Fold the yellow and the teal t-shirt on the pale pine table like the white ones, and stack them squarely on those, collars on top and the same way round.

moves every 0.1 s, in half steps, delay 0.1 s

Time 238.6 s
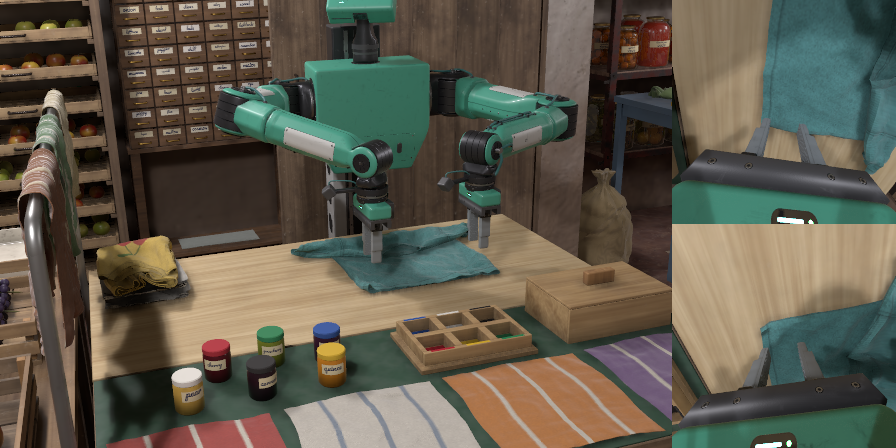C518 R514653645499600501471499596040e442581701 L573653662500600501471499596040e630598736

R512514484 L498514481
R503502497
L500498502
R499498504500500500500
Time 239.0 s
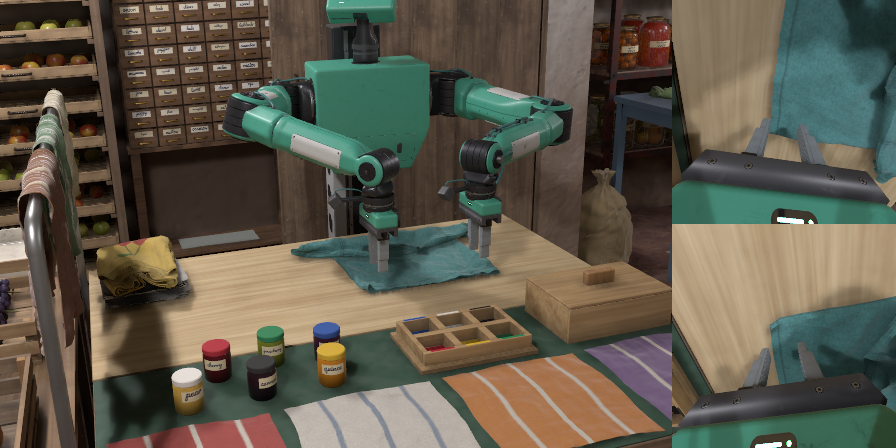C518 R515655643500600500471500596040e445582701 L573655660500600501471499596040e628599734

R500500502 L502500502
R500510502 L500510502
R500522502 L500522502
R500532502 L500530502
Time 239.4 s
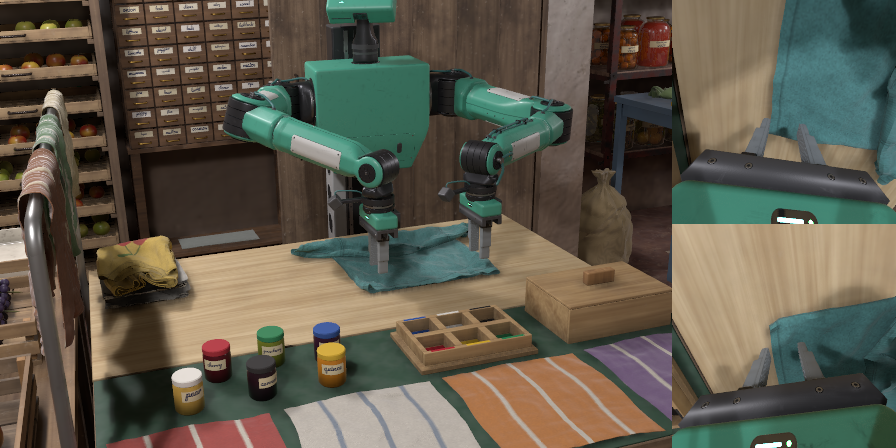C518 R515656643500600500471500596040e445583701 L573656660500600500471499596040e628600735

R500536502 L500534502498500500500
R500532502 L500532502e493512496
R499526504 L501526504
R499514504 L501514504
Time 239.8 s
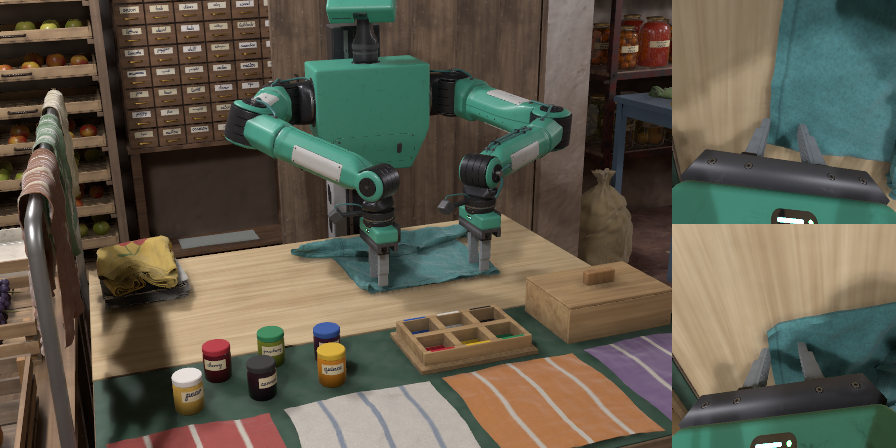C518 R515664643499600500471500596040e446587700 L573664660500600500471500596040e628603735

R500504502
hold
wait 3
R500498502 L500500502
R500502502 L500502502
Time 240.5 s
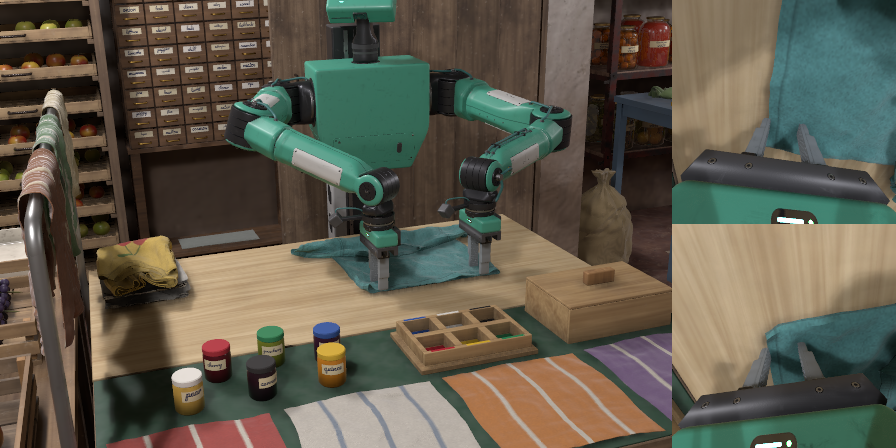C518 R515665643500600500471500596040e446588700 L573665660500600500471500596040e628603735

R500504502 L500504502
R500506502 L500504502
R500504502 L500504502
R499504504 L500504502
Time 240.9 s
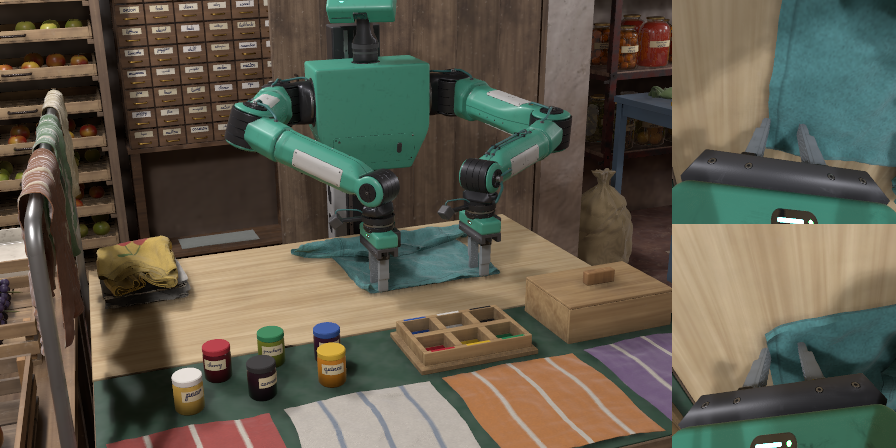C518 R515666643500600500471500596040e446588700 L573666660500600500471500596040e628604735

R499504504 L500506502
R500506502 L500506502
R500506502 L500506502
hold
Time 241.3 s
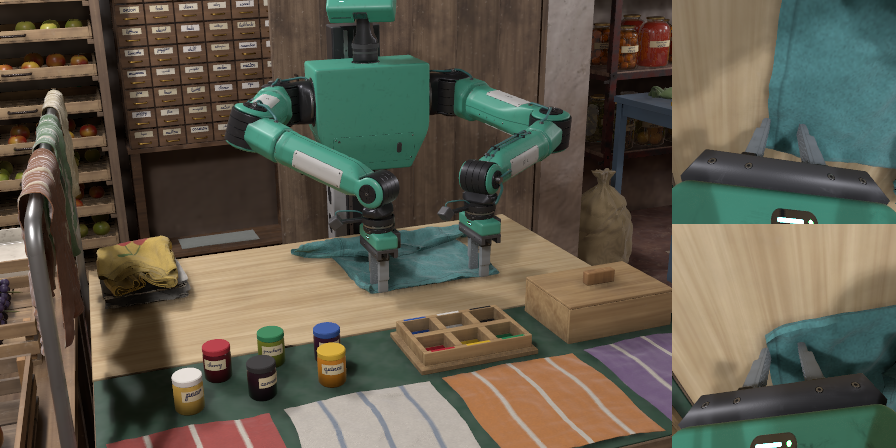C518 R515667643500600500471500596040e446589700 L573667660500600499470501596040e628604735

R500506502
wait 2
R499506506500500500490 L499506506500500500490
R497506514500500500490 L497506514500500500490
R494506519502500500490 L496506520500500500490
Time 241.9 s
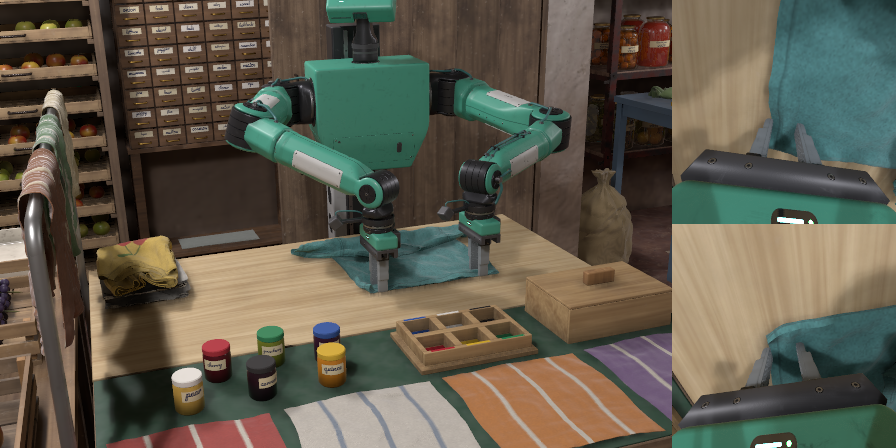C518 R515667643500600500471500596031e446589700 L573667660500600499470501596030e628604735

R493506523502500500490 L493504521502502500490
R494504517500500500490 L494506517502502500490
R495504511500500500490 L497506512500500500490
R499506506500500500492 L499504506500500500493
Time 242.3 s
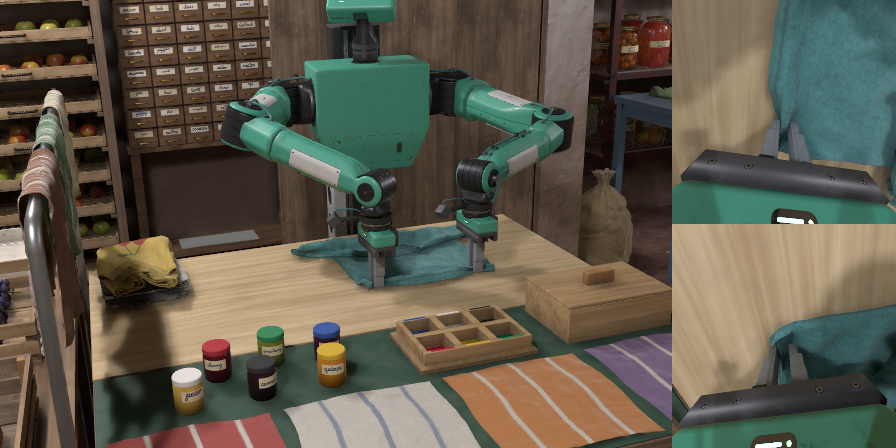C518 R514667646500600500471500596011e443588700 L572667663500600499471501596011e629605736

R500506502502500500494 L501504504502500500495
R500504502 L499506504
R500504502500500500500
hold
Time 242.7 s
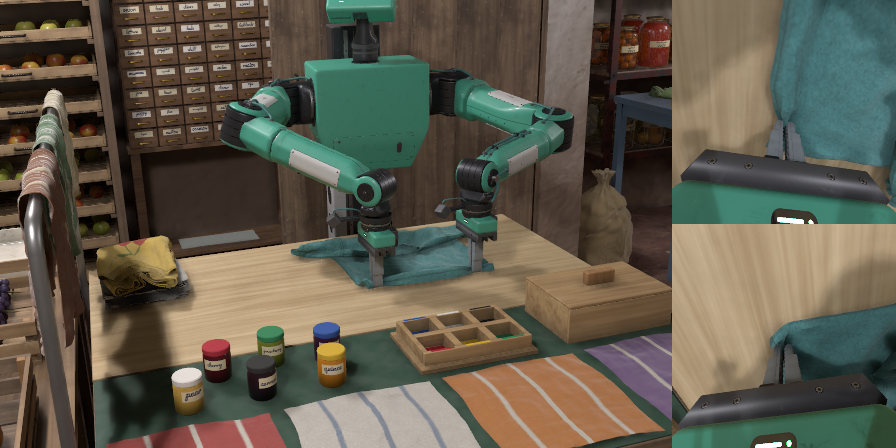C518 R514667647500600500471500596004e443588700 L572667663500600499471500596004e630605736

hold
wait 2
R497490503 L499490506
R497474503 L498474508
R499458506 L498460510
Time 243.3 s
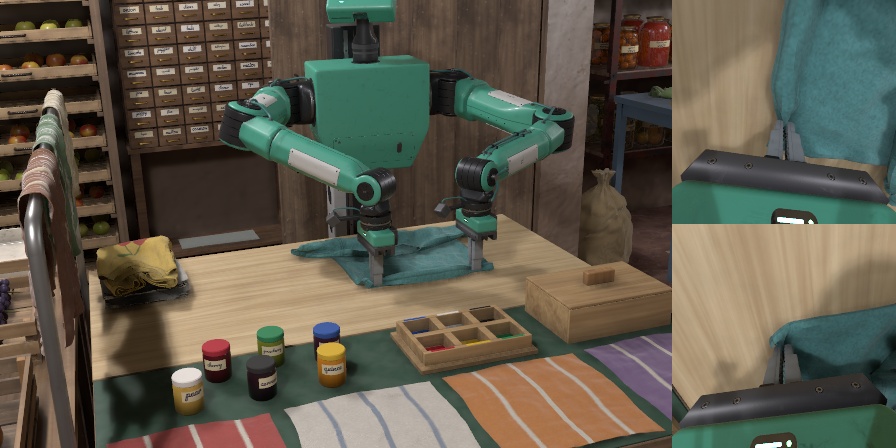C518 R514665647500600500471500596004e442587701 L572665664500600500471500596004e630604736

R498450510 L497450512500500498500
R497444512 L497444514
R495442511 L495444513
R494440515 L496440518
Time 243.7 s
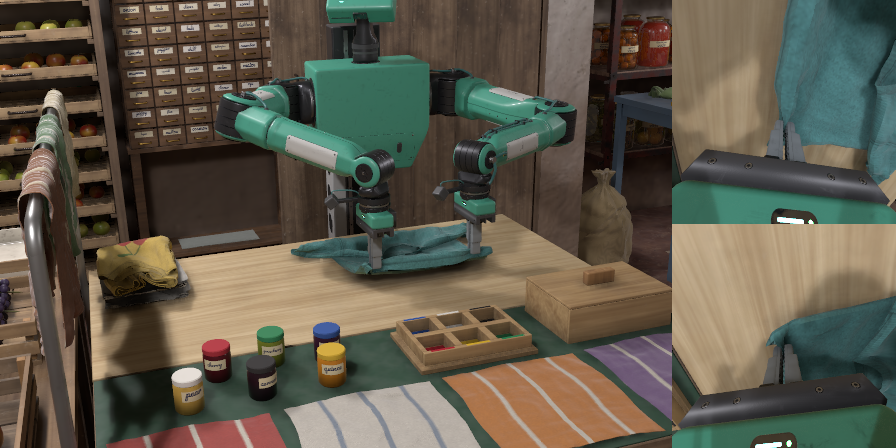C518 R514654649500600500471500596004e439581702 L571654666501600500471500596004e631599737

R493436521 L495436521e507470504
R494432527 L492432527e506466501
R491430531e493482503 L491430529e505466503
R490432535e483466512 L491430533e509470504
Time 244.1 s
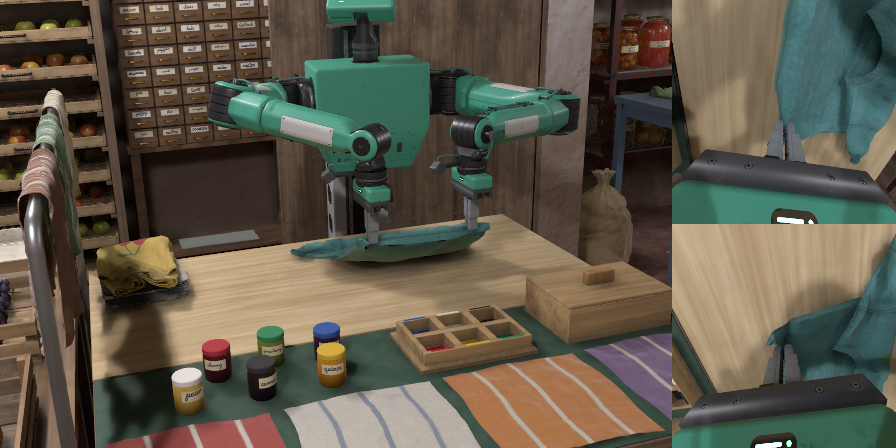C518 R512642653500600500471500596004e436576703 L570642670501600500471500596004e633594737

R490432537 L490430537e507472506
R489426541 L488428542e505466505
R487434546 L487434546502500500500
R485434550502500500500 L487436548
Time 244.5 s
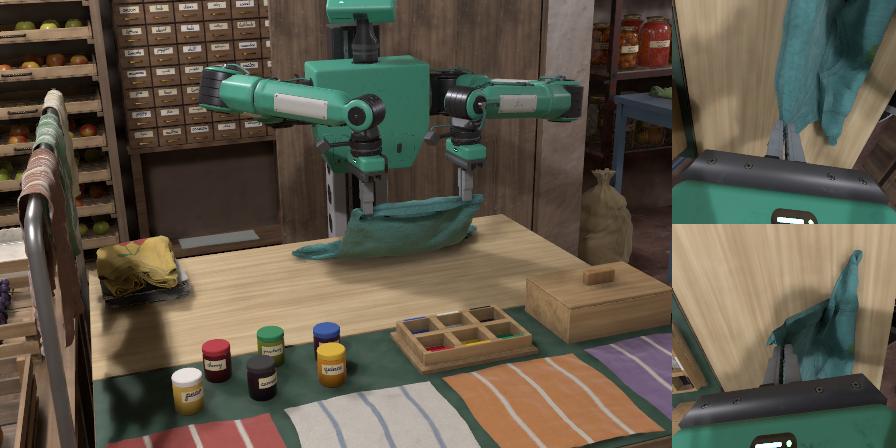C518 R510626662500600500471500596004e429566707 L567626679501600500471500596004e636585740

R484436552 L485436550
R484440554 L484440554
R485442556 L483442556e508456512
R485446558 L485446558e509444516
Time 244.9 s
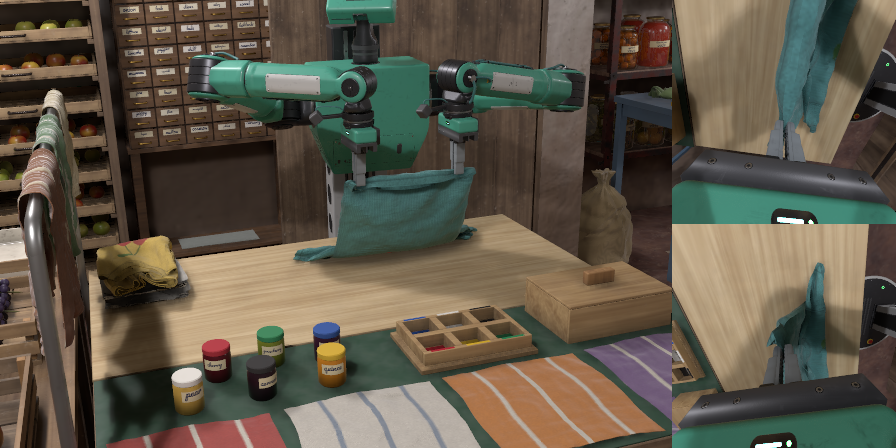C518 R507615671500600500471500596004e424561711 L564615689500600500471500596004e637581741

R484452560 L485450558e507452516
R483458558 L485460558
R485464556 L483464556
R484470554e477482519 L486470554
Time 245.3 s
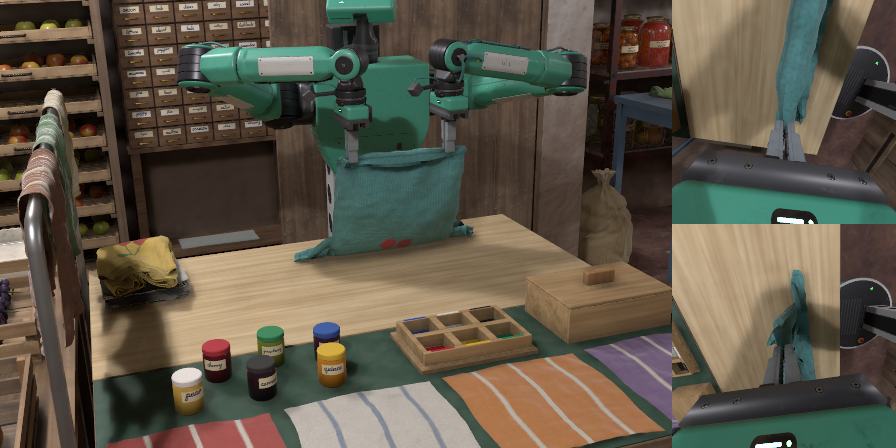C518 R503605684500600500471500596004e416555716 L560605702501600500471500596004e639570745

R486476552 L486474554
R487478550 L487478550e503470513
R487482546 L487482546e504460517
R488486542 L488486542e503468515
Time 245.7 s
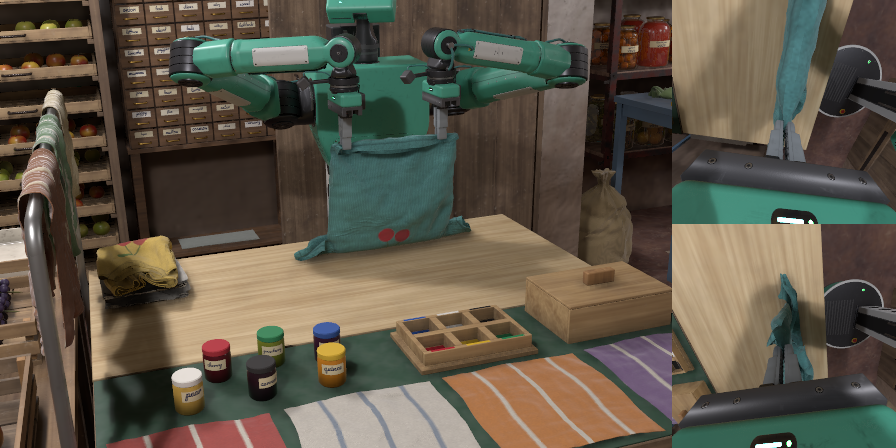C518 R500601693500600500471500596004e413553720 L558601711501600500471500596004e640567747

R490490537 L490490537
R495494523 L495494523
hold
hold
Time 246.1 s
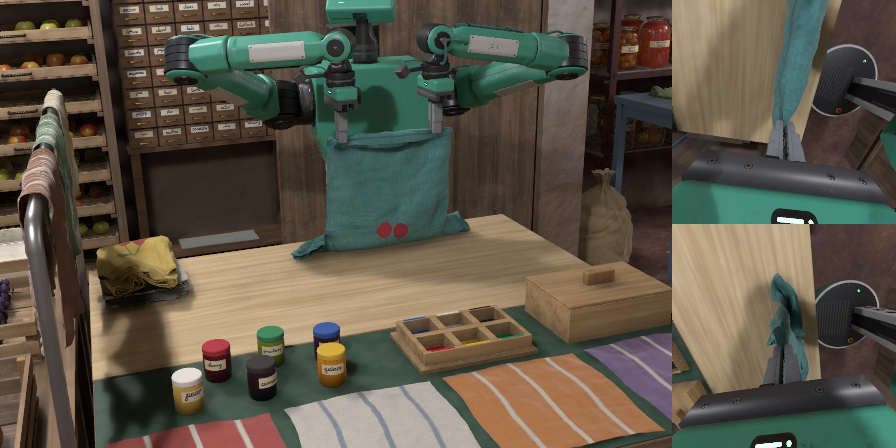C518 R498599699500600500471500596004e409552722 L556599717501600500471500596004e640562749

hold
hold
R499498504
hold
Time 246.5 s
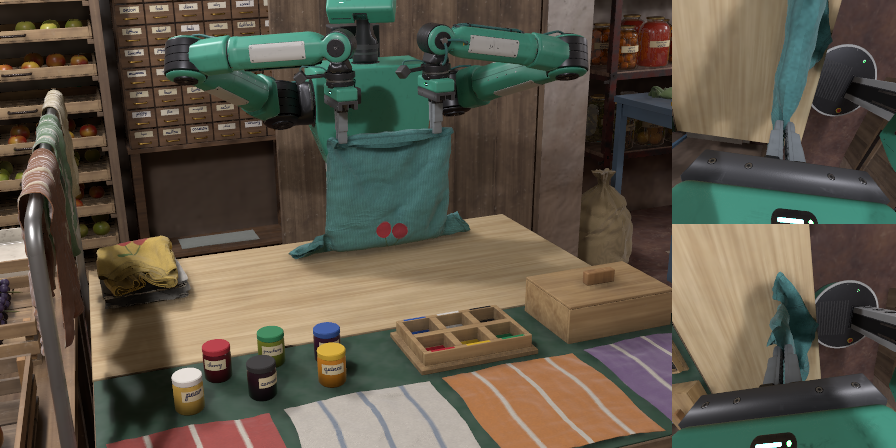C518 R498599699500600500471500596004e409552722 L556599717500600501471500596004e640562749

hold
hold
hold
hold
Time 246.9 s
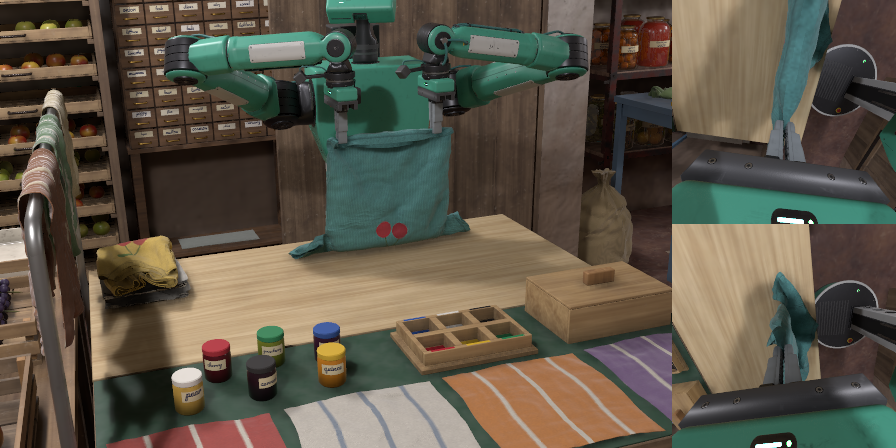C518 R498599699500600500471500596004e409552722 L556599717500600501471500596004e640562749

hold
hold
hold
hold
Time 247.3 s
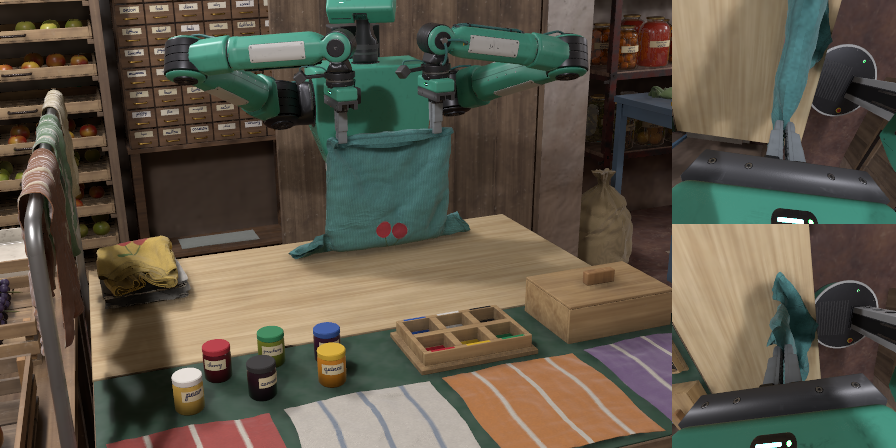C518 R498599699500600500471500596004e409552722 L556599717500600501471500596004e640562749

hold
hold
hold
hold
R505498487 L503500488
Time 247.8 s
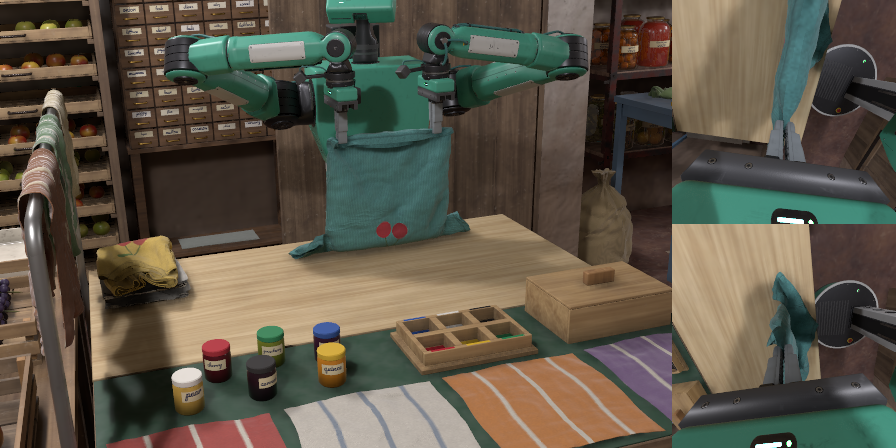C518 R498599699500600500471500596004e409552722 L556599717500600501471500596004e640562749

R509500471 L508500473
R513502462 L513502462
R513502460 L514502458498500502500
R514502458 L512504458
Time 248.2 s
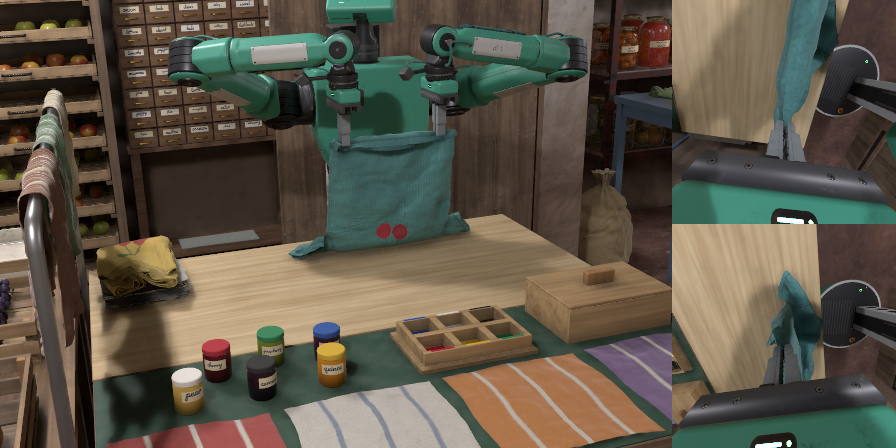C518 R500600693500600500471500596004e412553720 L558600711500600501471499596004e640563748

R514508456498500500500e524502485 L512508456
R515518452496500499500 L515518452496500499500
R516526448494500499500 L516528448
R518534447 L516536446496500499500e492518488
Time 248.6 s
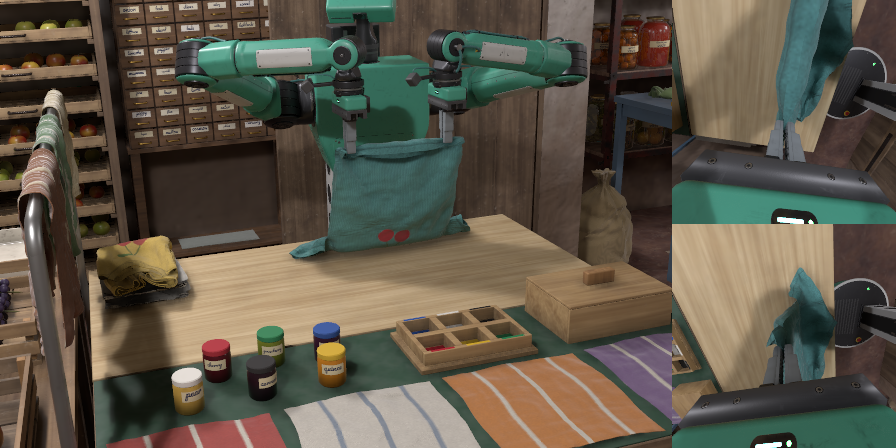C518 R504603681500600499471501596004e418554716 L561603699500600499471501596004e639567746

R516538446496500499500 L517538444494500499500e491516488
R516540446496500499500 L516540446e492520488
R517542444496500499500 L516542446496500499500
R517544442496500499500 L519544445
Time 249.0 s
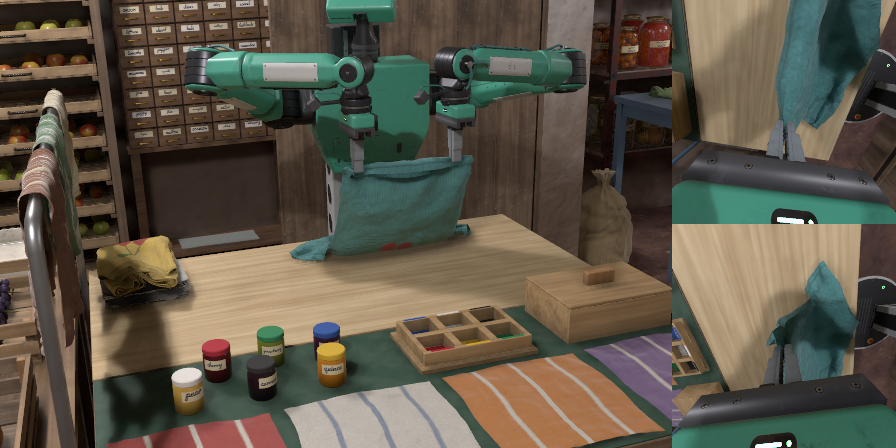C518 R507612669501600497471503596004e424559712 L565612687501600496471504596004e638571744

R517548442496500499500 L519548443496500499500
R517550444496500499500 L517548444
R516550446496500499500 L514550446496500499500
R516552448497500497500 L516552446
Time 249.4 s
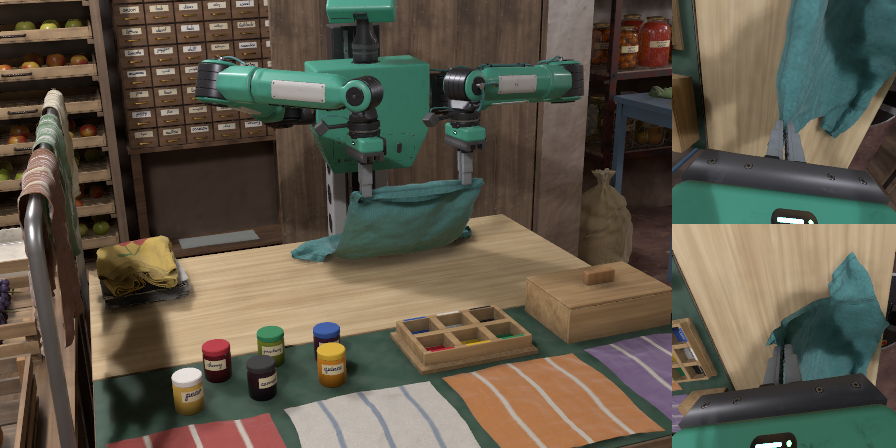C518 R511623657501600495471505596004e431565707 L568623675501600495471505596004e635577740

R516554448496500499500e539530482 L518556449496500499500e482526481
R515556450496500499500 L515556450496500499500
R515554454 L513554454
R514556456 L512556456
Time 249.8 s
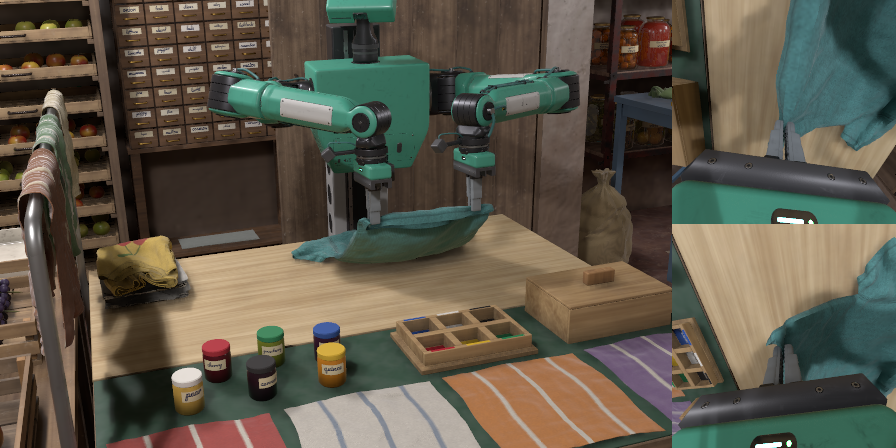C518 R514635646502600494471507596004e438572703 L572635664502600493471507595004e632583737

R514556458496500499500 L512556458496500499500
R513556462 L513556460
R511554461 L513554462
R510550463 L510552465e471526483
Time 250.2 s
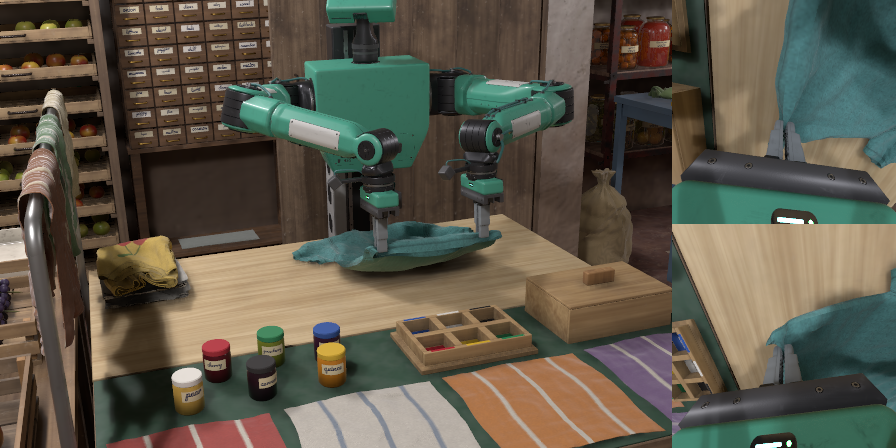C518 R517647637502600493471508595004e446580701 L575647654502600492471508595004e628590734

R511548468 L509548467
R509544471 L509544469
R508542473500500500500 L508542473500500500500
R508538475 L508538475
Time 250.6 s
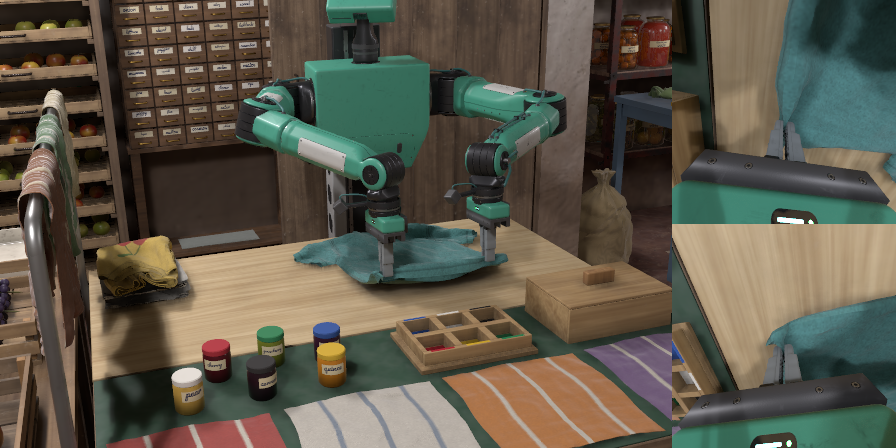C518 R519657630502600493471507596004e454587700 L577657647502600493471508595004e623595732

R507536477500500500500 L507536477502500500500
R507532479502498500500 L507530479502500500500
R506526483504500501500 L504526484504500501500
R504514493 L504514493
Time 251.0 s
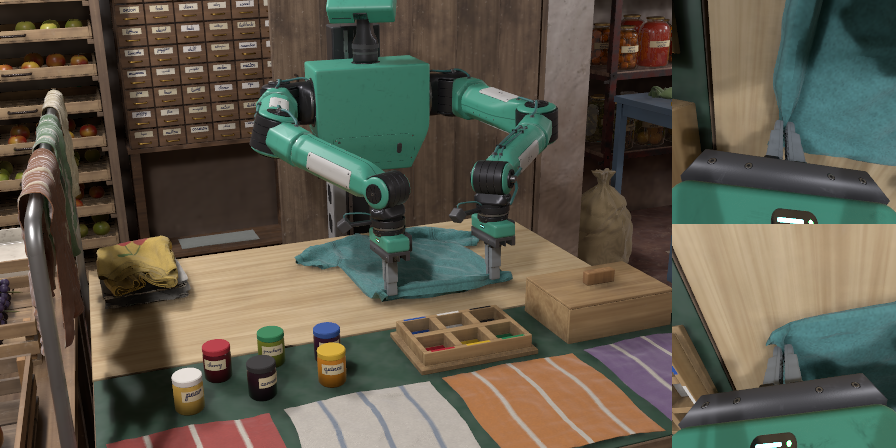C518 R521664625502600495471505595004e460592699 L578664643501600494471506596004e618599730

hold
R497496503 L500498502498500500500
hold
L500498502
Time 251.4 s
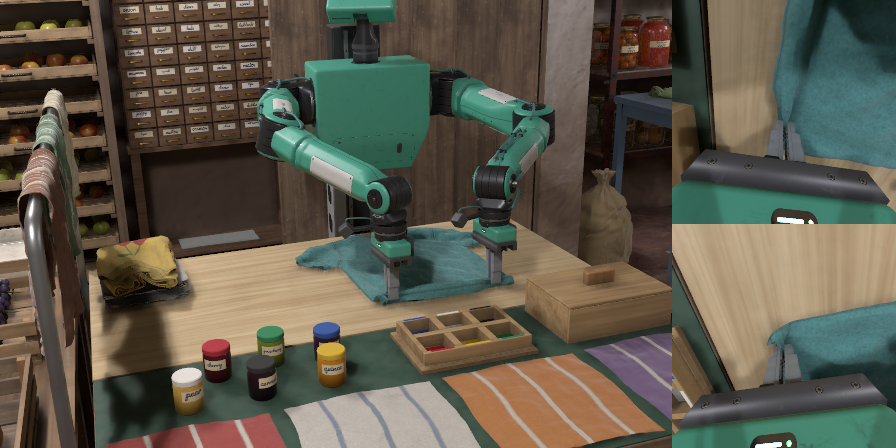C518 R521665625502600496471505596004e463594699 L578666642501600495471505596004e616600729

hold
R500500502502498502500 L502500502502500500500
R500506500503498503500 L500502502506500501500
R500508500504500501500 L500504502506500501500
R500504502502500500500
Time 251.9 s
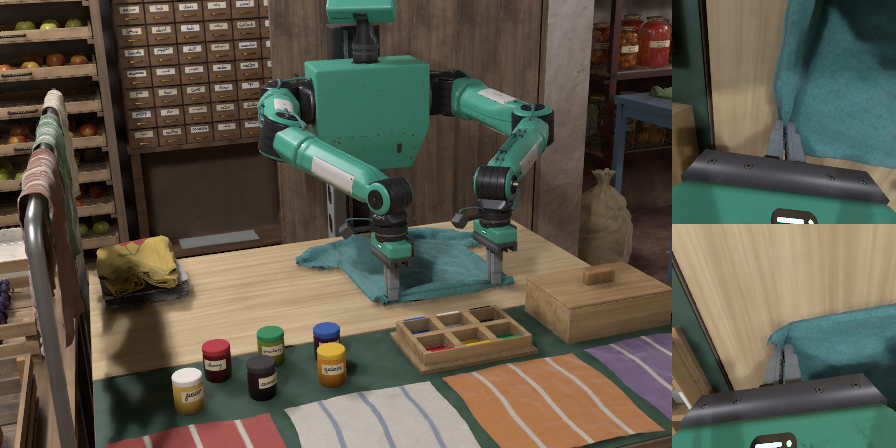C518 R521666624501600497471503596004e466596700 L578666642501600498471502596004e615601728

hold
L500498502500500500500
hold
hold
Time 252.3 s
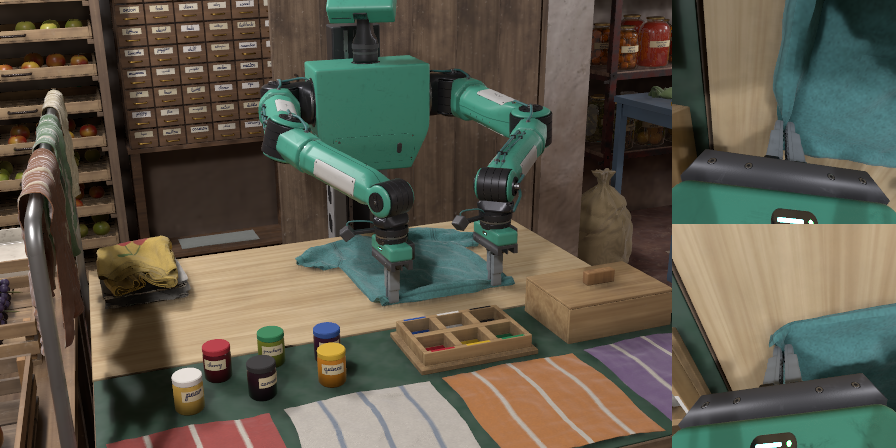C518 R521667624500600498470502596004e467596700 L579666642500600498471502596004e614601728

hold
hold
R497498503
hold
hold
R499498504
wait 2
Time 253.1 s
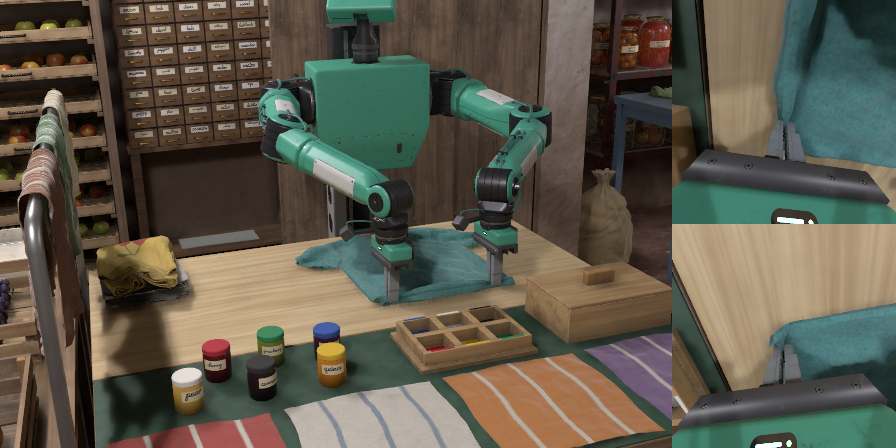C518 R521667624500600498470502596004e466596700 L578667642500600498471502596004e614601728

R502498492500500500540 L502498492500500500540
R504498482500500500540 L506498483
R509498479500500500539 L507498479
R506498483 L506498481
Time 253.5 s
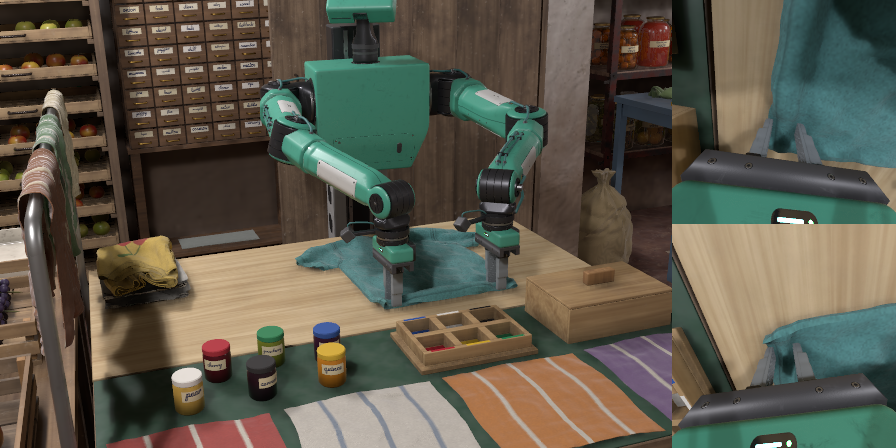C518 R521667621500600498471502596037e470597700 L579667639500600499471501596043e612601728

L502498490
R500496502
hold
hold
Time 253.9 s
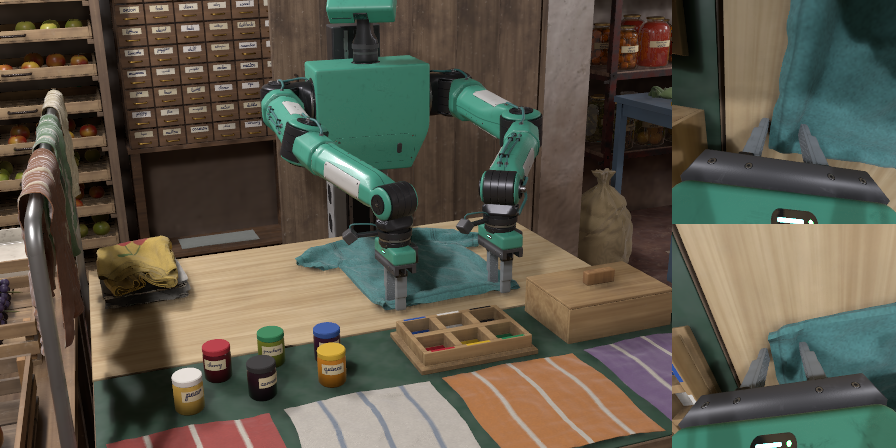C518 R522667619500600498471502596045e477599701 L580667637500600499471501596044e608602726

L502498502
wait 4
R496498507 L499498504
hold
hold
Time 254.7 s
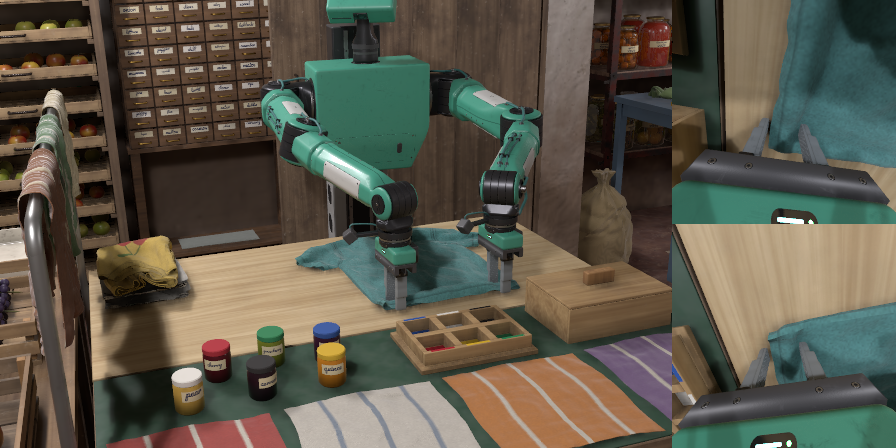C518 R522667620500600498471502596044e476598701 L580667637500600499471501596044e608602726

R499498504
hold
R499488506502498500496 L499488504500498500496
R496472509502496500500 L499472504500494500500
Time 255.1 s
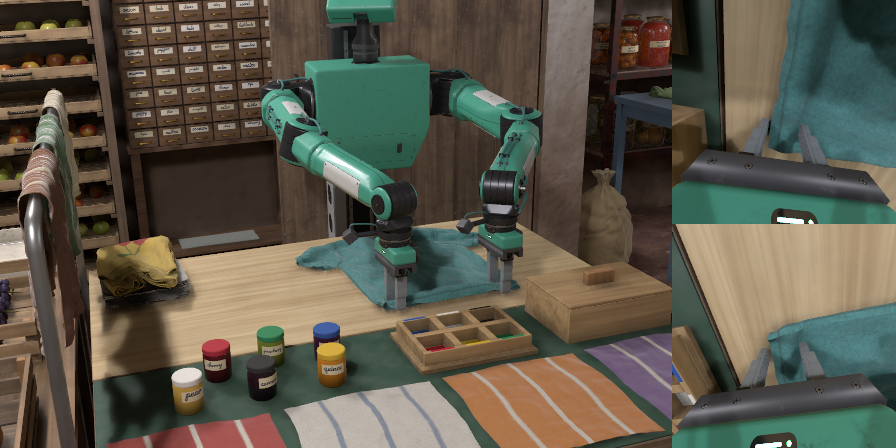C518 R522666619500600499470501595040e477599701 L580666637500600499470501595042e608601726

R497460512502492500500 L499462506502492500500
R494460515502488500500 L498464508502490500500
R496466520502484500500 L497472505500484500500e492484498
R494470525502476500500 L499478504500474500500
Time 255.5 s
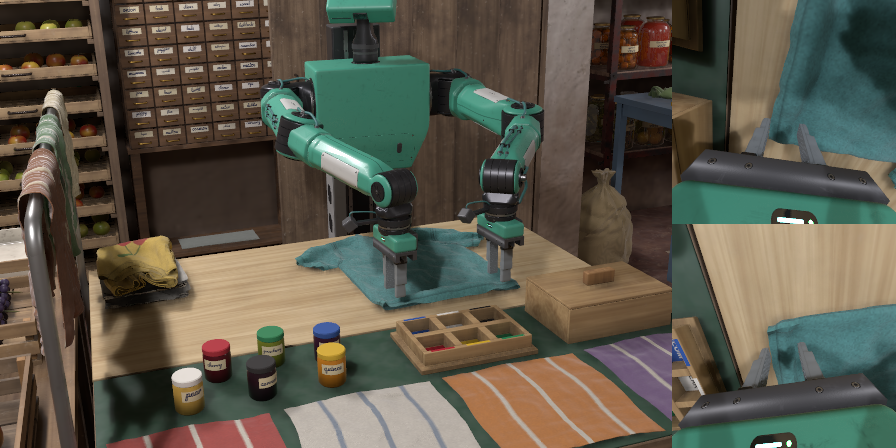C518 R522659622500600500462500593040e472593700 L580659638500600500462500593040e609598726

R499472533500470500500 L501480506500470500500
R499472541500468500500 L502482509500468500500
R499474549502466500500 L505482507500466500500
R499476557502466500500 L503484507500466500500
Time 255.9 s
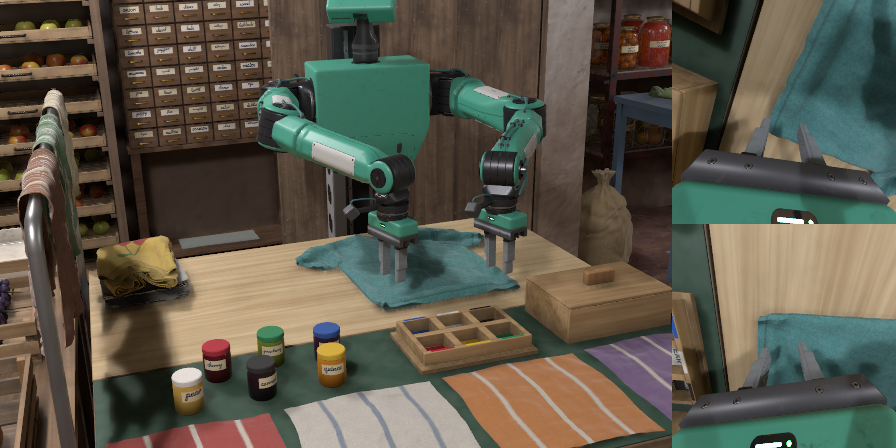C518 R522654628500600500445500583040e464589700 L580656638500600500445500583040e610596727

R502480562500466500500e456472502 L503486507500466500500
R503480566500464500500e458476503 L505488507500464500500
R504482571502464500500e462484504 L505490505500462500500
R506486571502464498500e467492503 L505492505500464500500
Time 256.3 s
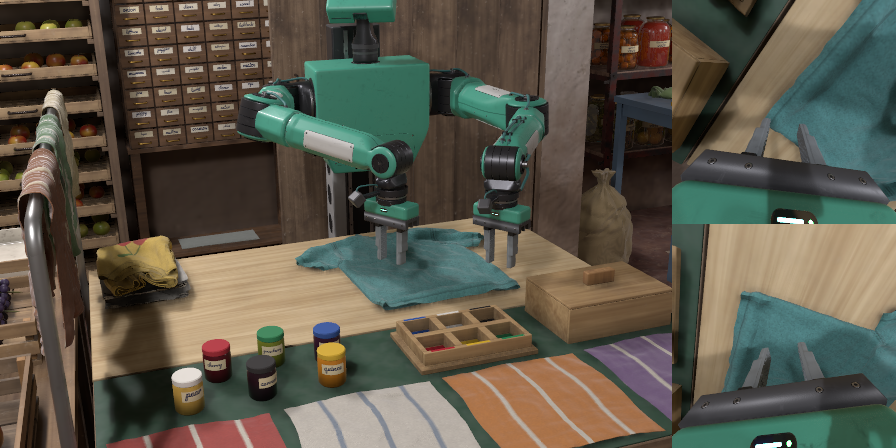C518 R522649643499600500423500564040e450582700 L581654639500600500423500563040e612594727

R509490570502462500500e474490504 L503494505500464500500
R509492568502462500500 L503494505498462500500
R514492567502462500500 L503494505498462500500
R515494569500462500500 L503496503500462500500e492498498
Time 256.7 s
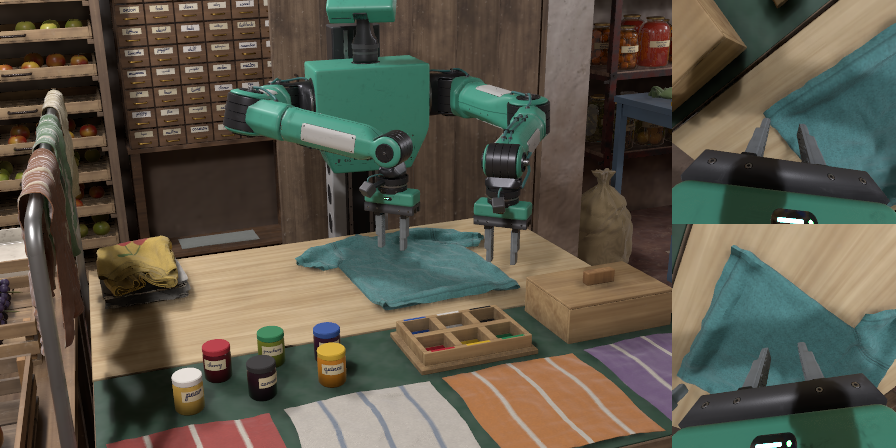C518 R524648657499600500408500540040e444579701 L582653640501600500408501540040e613594728

R519496570500462500500 L503496503500462500500
R521496568502462500500 L503496503500462500500
R525496569502462500500 L503498503500462500500
R527496570500464498500 L503498503500464500500
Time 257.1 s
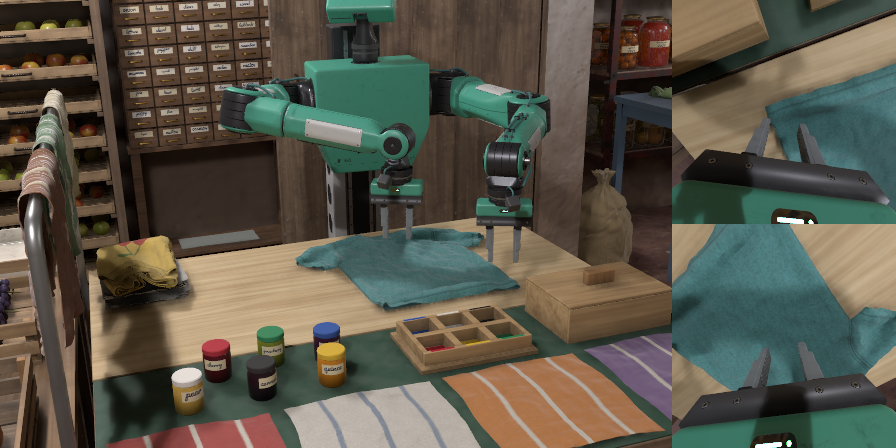C518 R529647671499600500401499513040e443578701 L582652640500600500401500513040e613593728

R528496568500466498500 L501498504500466500500
R530496566502466500500 L501496504500466500500
R530498566502468500500 L503498503498468500500
R530498564500470500500 L504498501498468500500e495498497
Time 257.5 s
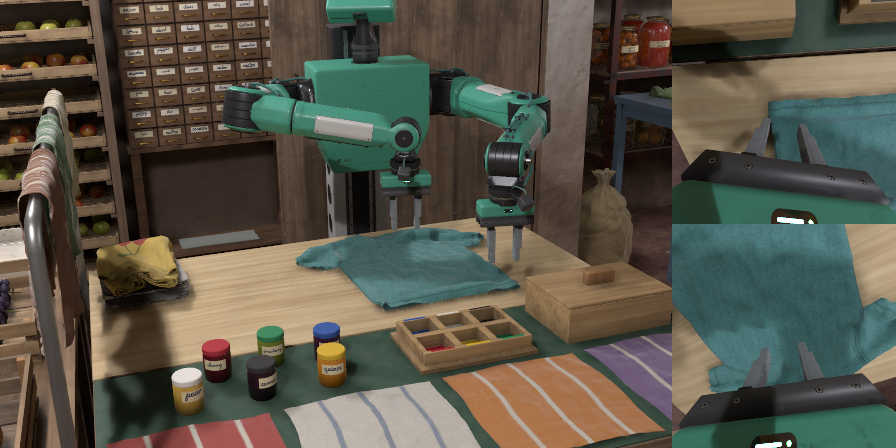C518 R534647683500600500400500491040e444578701 L583652640500600500400500491040e613594728

R529498562500470500500 L502498502500470500500
R529496560500470500500 L500496502500472500500
R522498546500478500500 L502498502500480500500
R511498525e516498500 L502498502500490500500
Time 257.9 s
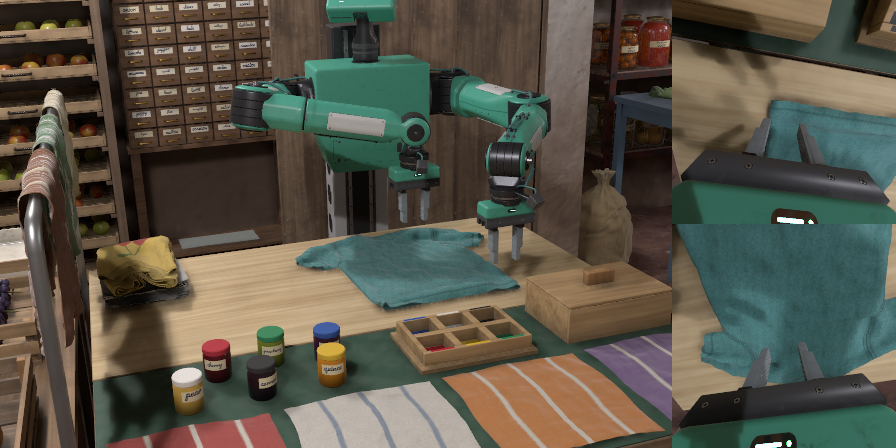C518 R540647696500600499405500470040e449577701 L583652640500600500405501470040e613593728

Re504498501
hold
hold
hold
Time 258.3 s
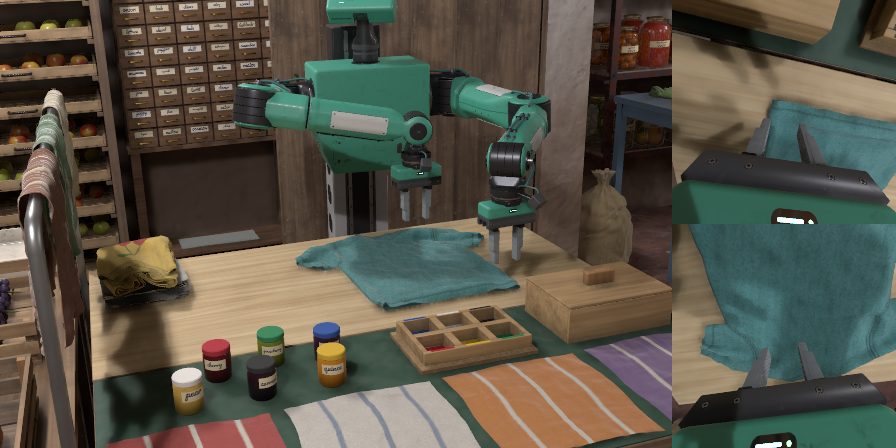C518 R541647697500600499405500468040e450577701 L583652640500600500405501468040e613594728

hold
R500500498
hold
hold
hold
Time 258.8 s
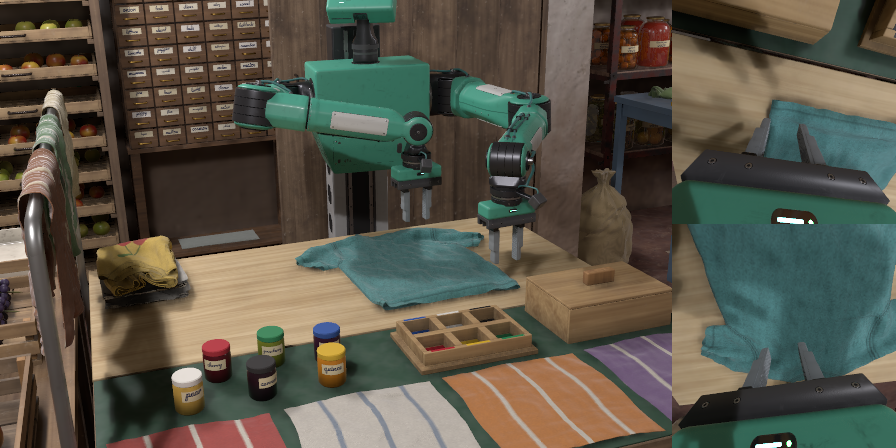C518 R541647697500600500405500468040e450577701 L583652640500600500405501468040e613594728

R502498502 L501498504
R503498503500498500500 L505498505500498500500 B500501498
R505498503 L508498508 B500502494
R507498504500496500500 L514498511500496500500 B500504491
R511498505500496500500 L520498513500496500500 B501505489
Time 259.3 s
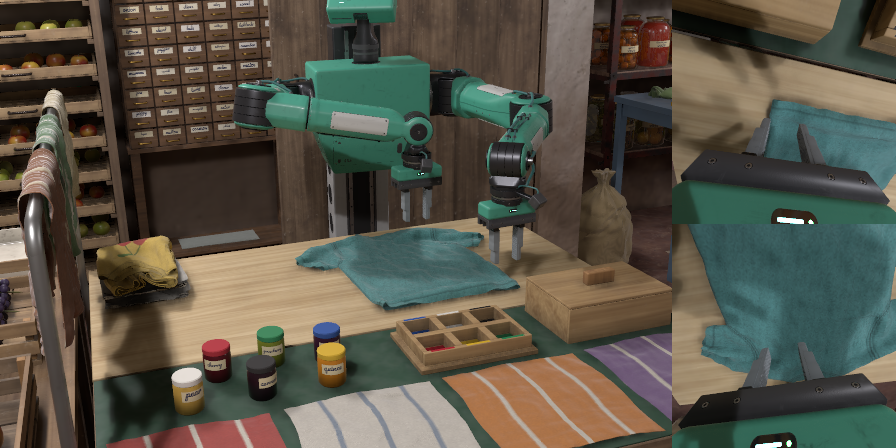C518 R541647697500600500405500468040e450577702 L583652640500600500405501468040e615594727

R515498507500494500500 L526498514500494500500 B501506487
R517500508500494500500 L529498517500494500500e524496510 B501506484
R515500507500494500500 L530498519500492500500e530496511 B501507482
R517498508500492500500e513502499 L534496520500492500500e532496513 B501508480
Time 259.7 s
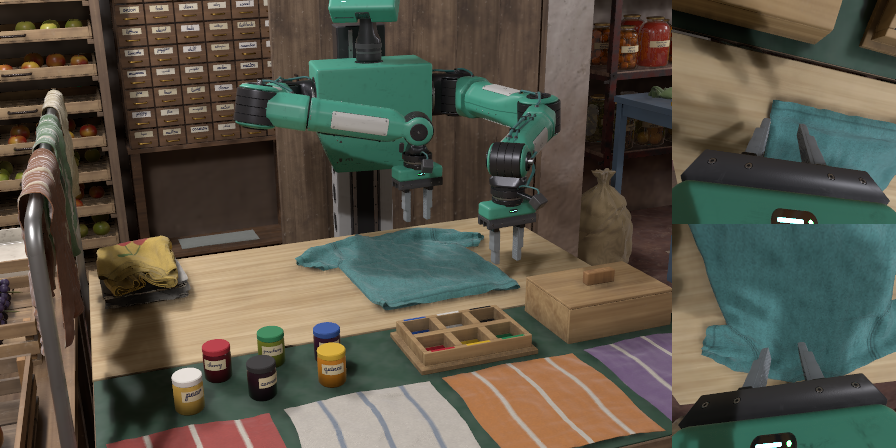C518 R541647697500600500405500468040e451577705 L584652640500600500405500467040e620592725

R521500507500490500500 L536500521500492500500 B501509479
R523496507500492500500 L538496521500492500500 B501509478
R523496509500492500500 L540496521500490500500 B501509477
R523498509500490500500 L542498524500490500500 B501509476
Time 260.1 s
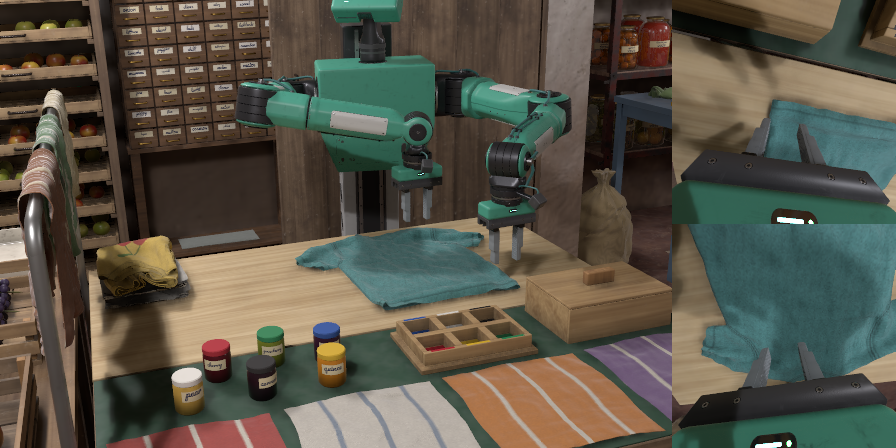C518 R541647697500600500405500468040e451577708 L584652640500600500405500468040e624592723

R521498509500490500500 L540498523500490500500 B501510476
R521498509500490500500 L540498523500492500500 B501510476
R523500509500492500500 L538498521500492500500 B501510477
R521498509498492500500 L538498521500492500500 B501509478
